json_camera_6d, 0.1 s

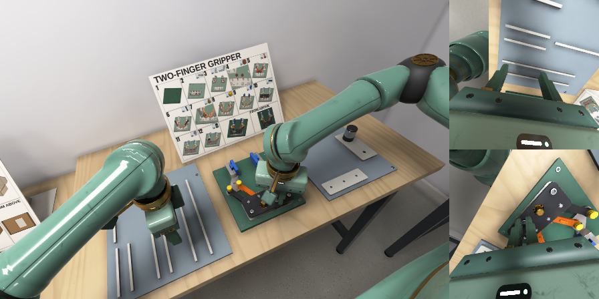R 138 130 568, 9 69 72, -96 -12 23, 9. L -118 171 487, 9 69 72, -38 -64 67, 64. Base. Camera 556, -10 -69 -72
{"right": {"position": [0.138, 0.130, 0.568], "rotation": [-0.247, 0.716, -0.653, -0.965, -0.119, 0.235], "gripper": 0.009}, "left": {"position": [-0.118, 0.171, 0.487], "rotation": [-0.920, 0.336, -0.201, -0.380, -0.642, 0.666], "gripper": 0.064}, "base": [0.000, 0.000, 0.000]}

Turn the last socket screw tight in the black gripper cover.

{"right": {"position": [0.138, 0.130, 0.566], "rotation": [-0.695, 0.560, -0.451, -0.713, -0.457, 0.532], "gripper": 0.000}, "left": {"position": [-0.119, 0.171, 0.487], "rotation": [-0.920, 0.337, -0.201, -0.381, -0.642, 0.666], "gripper": 0.064}, "base": [0.000, 0.000, 0.000]}
